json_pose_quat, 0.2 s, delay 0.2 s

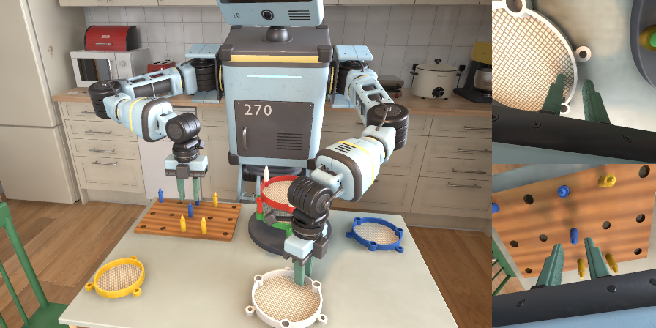R 376 -220 191, 0 1 -100, -2 100 1, 30. L 584 111 127, 0 0 -100, -87 50 0, 26. Base. Camera 1178 65 673, -90 -13 -41, -14 99 0
{"right": {"position": [0.376, -0.220, 0.191], "rotation": [0.001, -0.010, 1.000, 0.003], "gripper": 0.030}, "left": {"position": [0.584, 0.111, 0.127], "rotation": [0.002, -0.501, 0.865, 0.000], "gripper": 0.026}, "base": [0.000, 0.000, 0.000]}

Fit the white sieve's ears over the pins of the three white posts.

{"left": {"gripper": 0.000}}
